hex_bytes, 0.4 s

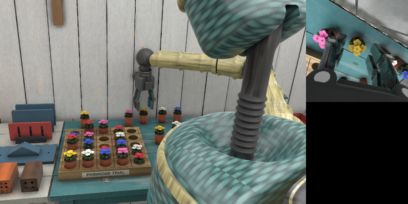R -18 529 1295, 0 100 0, 92 0 39, 56. Base. Camera 1475, 2 37 93, 100 -5 0

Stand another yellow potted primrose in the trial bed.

8028029D37F28147FF96B800800800
